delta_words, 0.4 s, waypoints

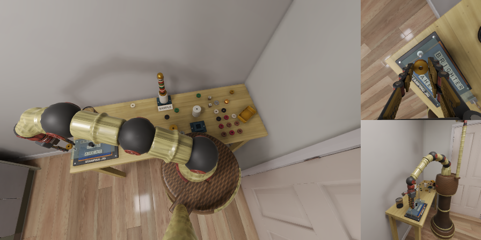R -689 927 265, 1 100 1, 39 -1 92, 33. Camera 1070, 1 90 43, 100 -1 0

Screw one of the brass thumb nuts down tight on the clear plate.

R left 8 down 23 away 3 close 8
